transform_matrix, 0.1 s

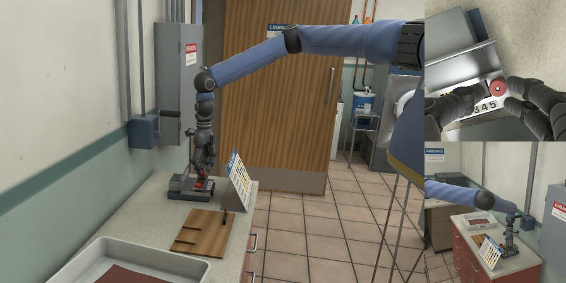R 685 -609 100, 1 0 -100, -51 -86 -1, 24, tips 0 -24 176, 15 23 177, -15 22 178. Camera 676 745 650, -2 -95 -30, -100 1 3
matrix: 0.859 -0.512 0.009 0.685 -0.512 -0.859 0.004 -0.609 0.006 -0.008 -1.000 0.100; gripper: 0.024; thumb: 0.000 -0.024 0.176; index: 0.015 0.023 0.177; middle: -0.015 0.022 0.178

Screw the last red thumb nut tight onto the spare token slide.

matrix: 0.993 -0.119 0.006 0.684 -0.119 -0.993 -0.001 -0.609 0.006 0.000 -1.000 0.097
